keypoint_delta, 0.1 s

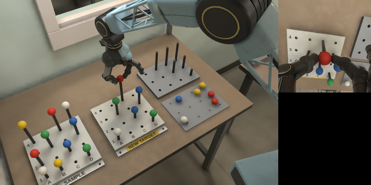R -95 778 746, 4 100 3, 80 -5 60, 24, tips 0 -25 175, 30 99 175, 0 23 177, -30 94 176. Base. Camera 1762, -1 76 65, 100 2 0

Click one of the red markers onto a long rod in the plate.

R501502500511499509487501491t500519493i500500500m500471488r500500500 B500500500
